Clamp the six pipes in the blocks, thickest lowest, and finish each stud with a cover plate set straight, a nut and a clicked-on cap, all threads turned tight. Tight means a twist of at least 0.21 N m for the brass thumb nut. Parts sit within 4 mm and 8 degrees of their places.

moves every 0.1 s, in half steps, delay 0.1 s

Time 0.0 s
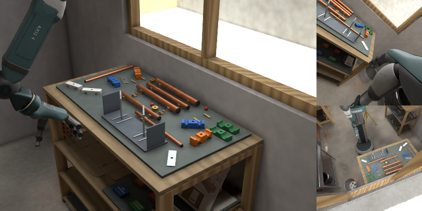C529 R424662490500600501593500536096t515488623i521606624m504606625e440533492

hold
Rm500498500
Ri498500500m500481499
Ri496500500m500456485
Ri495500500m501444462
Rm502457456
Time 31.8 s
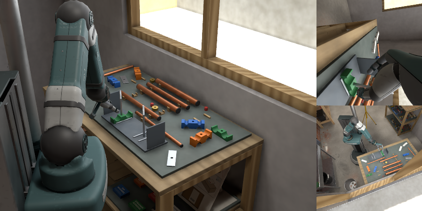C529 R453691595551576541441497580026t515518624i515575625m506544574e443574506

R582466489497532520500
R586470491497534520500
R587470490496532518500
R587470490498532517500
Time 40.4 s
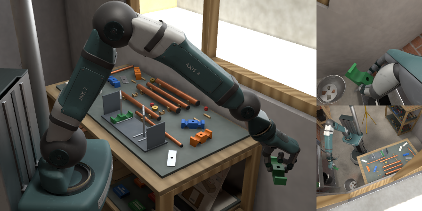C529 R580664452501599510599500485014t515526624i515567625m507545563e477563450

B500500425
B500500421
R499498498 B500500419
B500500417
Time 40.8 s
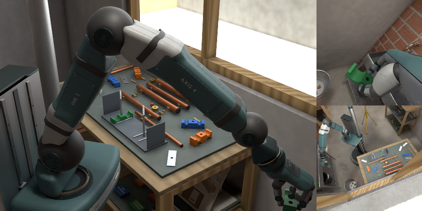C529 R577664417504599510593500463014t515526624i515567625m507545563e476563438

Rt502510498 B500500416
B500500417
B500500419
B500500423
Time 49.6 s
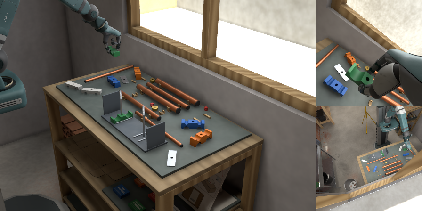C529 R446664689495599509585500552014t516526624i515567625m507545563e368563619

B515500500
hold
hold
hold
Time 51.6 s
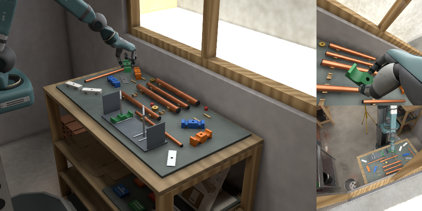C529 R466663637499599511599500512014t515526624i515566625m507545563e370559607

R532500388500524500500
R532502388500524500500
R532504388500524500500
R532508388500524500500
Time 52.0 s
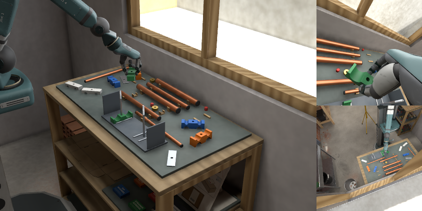C529 R473663615500599511600500494014t514526624i515566625m507545563e372559603

R530508389499522498500
R529512388499522498500
R530514389500522500500
R528518390500522500500
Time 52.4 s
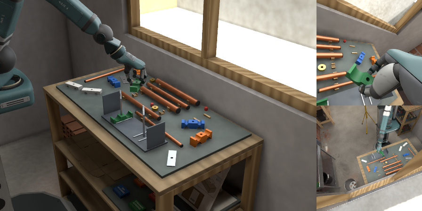C529 R479666593503599511597500477014t514526624i515566625m507545563e377561598

R528520395500520500500
R522518414497516499500t502510498i502491498
R516512435497510499500
R508506464
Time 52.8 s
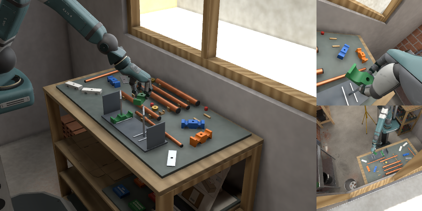C529 R484669574503599510594500465014t515526624i515566625m507545563e384564592

R502502486
hold
R499500498
hold
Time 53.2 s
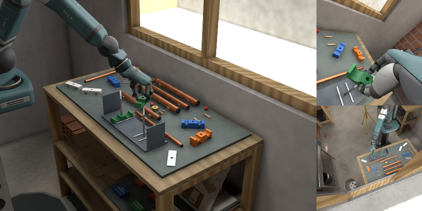C529 R484670571504599509593500463014t515526624i516567625m507545563e386565590

R502512499
R501524497
R501534497
R500534500500502500500
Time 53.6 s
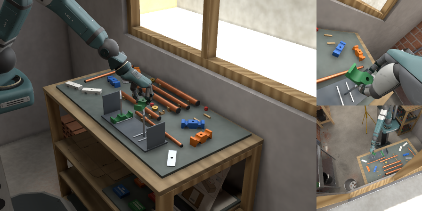C529 R485673571504599509593500463014t515526624i516567625m507545563e387566590

R500530500505508497500
R499520498509514495500
R496512497514522493500
R496504497519528490500
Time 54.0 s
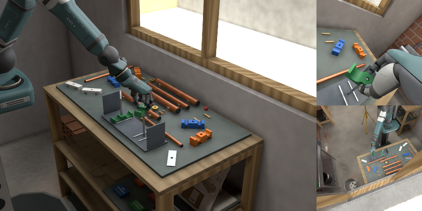C529 R485679571507599514590500457014t515526624i516567625m507545563e390568589

R496502497520530487500
R495500496521530484500
R495502496521530484500
R495502498521528484500
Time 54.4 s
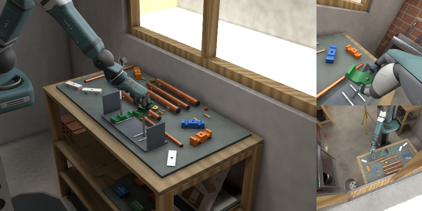C529 R485679571521594525578499438014t515526624i516567625m507545563e389568588

R495502498519526481500
R495502498520526478500
R495502498520526478500
R495504498519524476500
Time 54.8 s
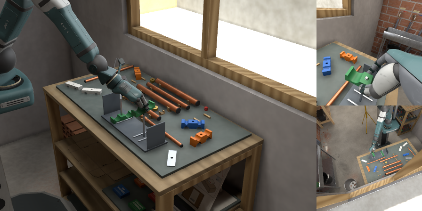C529 R484679571540586533565499424014t515526624i516567625m507545563e389568588

R496504500520522474500
R496504500517520473500
R496504500515516476500
R497504499511510483500
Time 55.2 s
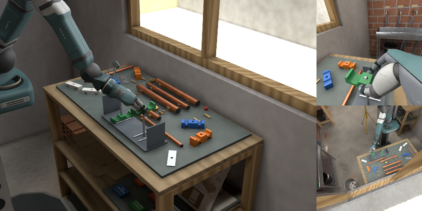C529 R484679570560571536552499415014t515526624i516567625m507545563e391569587

R500502500503502496500
R501498502495496507500
R503496501489490517500
R504496500486486521500
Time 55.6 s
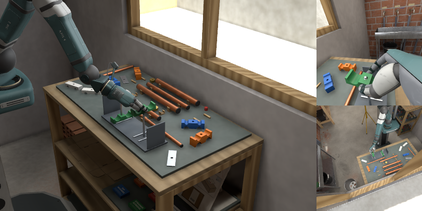C529 R484680570561571536552500414014t515526624i516567625m507545563e392570587

R504496500489488517500t502510498
R503498501491490514500
hold
hold
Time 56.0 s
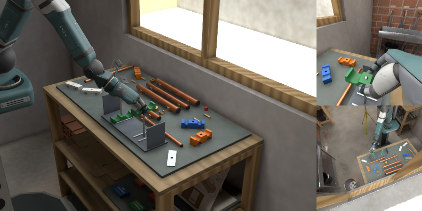C529 R484680570549580535559500419014t516527624i516567625m507545563e390568587

hold
Rt502515496i501486496
R500506500t502517495i502484495
R500510500499500503500t502518495i502483495
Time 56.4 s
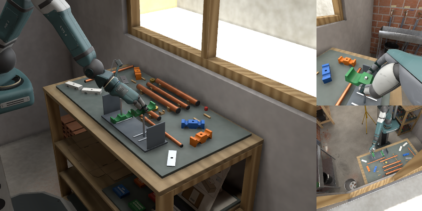C529 R484680570549580535559500419014t516527624i515566625m507545563e390568587

R500510500i503482495
R500508500
R500510500
R500512500
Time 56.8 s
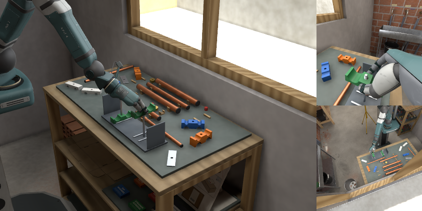C529 R484682570548581535559500419013t516527624i515566625m507545563e391569587

R500510500
R498510501
R500510500
R500510500
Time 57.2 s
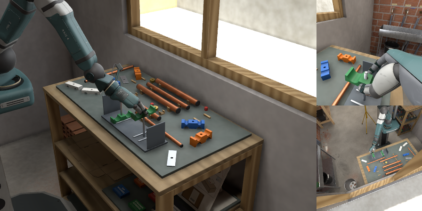C529 R484684570548581535559500419013t516527624i515566625m507545563e393570587

R500510500
R500510500
R500512500
R500510500
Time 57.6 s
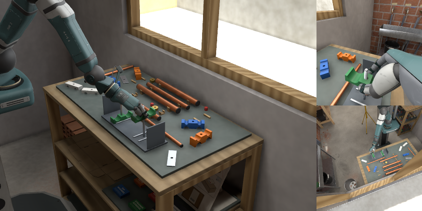C529 R484686570548581535559500419013t517527624i515566625m507545563e394571586

R500510500
R500510500
R500510500
R500508500
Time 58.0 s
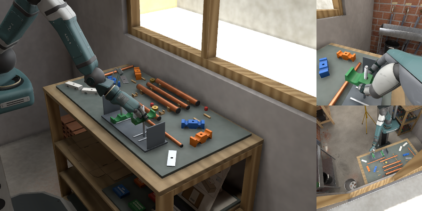C529 R484689570548581535559500419013t517527624i515566625m507545563e396573586

hold
hold
hold
R498518501t500518495
R498538501
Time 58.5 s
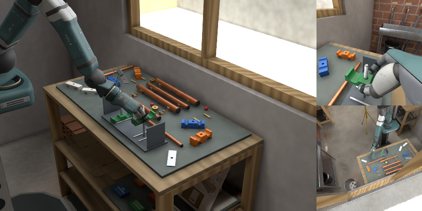C529 R484690570548581535559500419013t517527624i515566625m507545563e397573586

R498550501500500500500
R498554501
R498554501
R498552501
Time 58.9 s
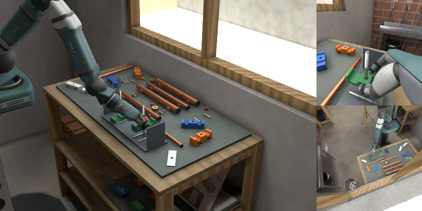C529 R484699571548581535559500419013t516527624i515566625m507545563e403579584

R498542501
R498528501
R498514501
hold
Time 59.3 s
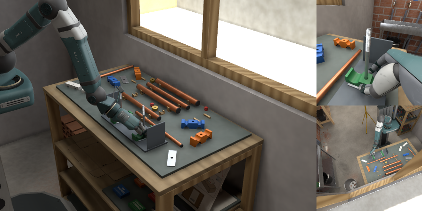C529 R484708571548581535559500419013t515528624i515567625m507545563e409585582

hold
Rt501509498i501491498
Rt500501500i499500500
Rt500498500i500502500
Rt500496500i500504500
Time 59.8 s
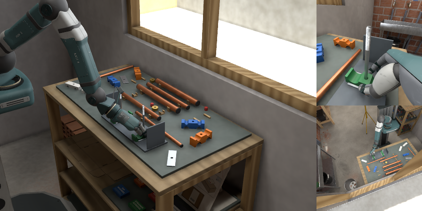C529 R484708571548580535559500419014t516527624i515567626m507545563e409586582

Rt500492500i501507500m500499503
Rt500492500i500507500m500499507
Rt500495500i500504500m500498507
Rm500499507
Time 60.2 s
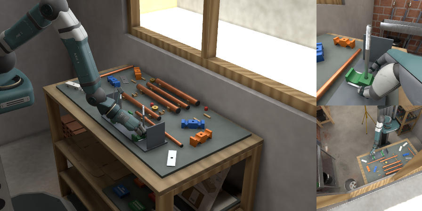C529 R484708571548581535559500419024t515520624i516574626m507544566e409586582

Rm500500505
hold
R500486500
R500460500
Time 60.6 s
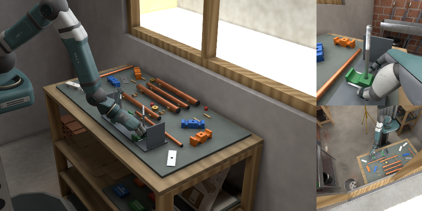C529 R484708571548581535559500419026t515518624i515575626m507543573e409586582

R500428500
R500404500
R500390500
R500388500
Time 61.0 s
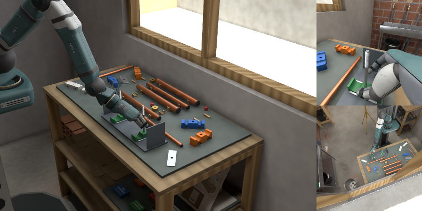C529 R484695571548581535559500419026t515518624i515575626m507543574e400576585

R505398509496496502500
R511418526493488504500
R520446546489480506500
R529472564485472506500
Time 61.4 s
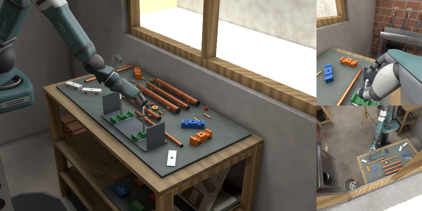C529 R484674573545582535562499422026t515518624i515575626m507543574e386566589

R534492577483466507500
R535498583481466508500
R533498584481466508500
R533498584482466505500
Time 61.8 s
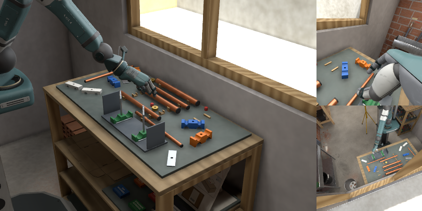C529 R490671587533588533578494438026t515518624i515575626m507543574e387566594

R534498586482466505500
R533500589482466505500
R532498587481466503500
R532498587481466503500
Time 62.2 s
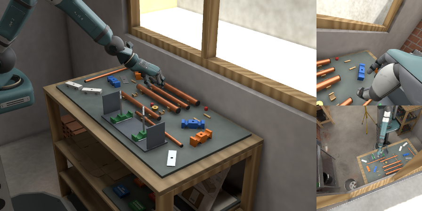C529 R497671604521594528591491460026t515518624i515575626m507543574e391568599

R533500589481466503500
R533502589481466503500
R532506587480466501500
R529512584482466500500
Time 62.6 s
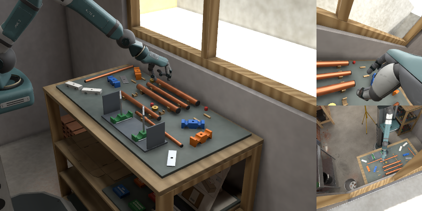C529 R504671622513597519599490486026t515518624i515575626m507543574e397572605

R529520584482466500500
R529526584482466500500
R528536583482466500500
R526546579481466499500
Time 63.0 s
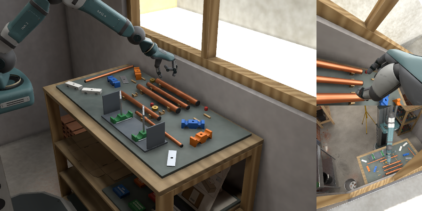C529 R510675638508599508599491513026t515518624i515575626m507543574e404579612

R527554576481466499500
R525562573481466499500
R523568574481466499500
R523570574480466497500
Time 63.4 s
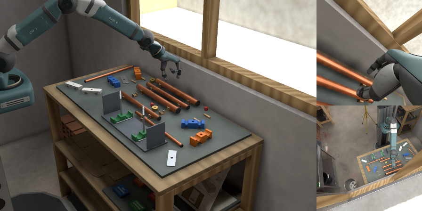C529 R516686654508600495592494538026t515518624i515575626m507543574e413592620

R521562566483470498500
R516550552487476498500
R511532533492486497500
R504514516
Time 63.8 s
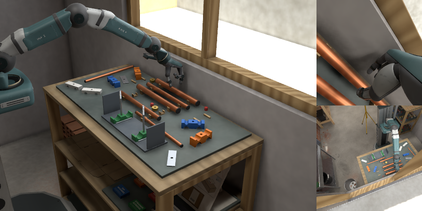C529 R521699666511598484582500557026t515518624i515575626m507543574e419607627

R500502504
hold
R498500501500500500500
R500510500t500503500i500497500
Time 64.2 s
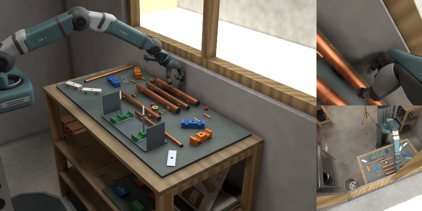C529 R521701668512598483580500559026t515518624i515575626m507543574e420609629

R500526500t500509499i500491499m500500499
R502538499t500504500i500496500m500500501
R500540500t500510498i501490498m500500498
R500528500t500498500i500503500m500500501
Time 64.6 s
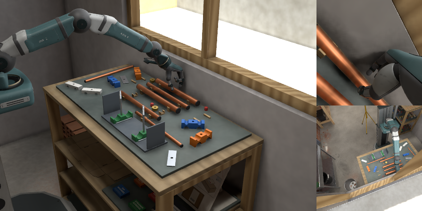C529 R521705669512598483580500560018t515524624i515570625m507543573e421612629

R500512500
Rt500495501
hold
hold
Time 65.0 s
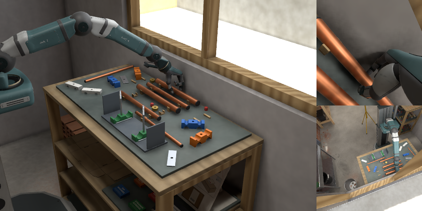C529 R521709668512598483580500560020t515522624i515572625m507543574e422615629

Rt500505500i500496500
hold
Rt500506500i500496500
Rt500504500i500496500
Rt500499500i500496500
